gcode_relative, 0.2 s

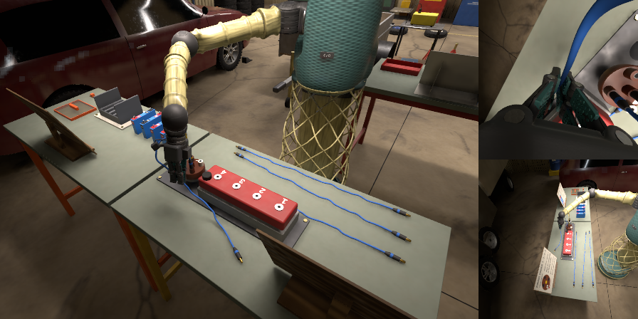R 919 -368 161, 20 -3 -98, -97 -13 -19, 5. Camera 1478 141 815, -71 -33 -63, -40 92 -4

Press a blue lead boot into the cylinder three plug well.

G91 G1 X0.0 Y0.0 Z0.0 A0.0 B0.0 C0.0 S0.2
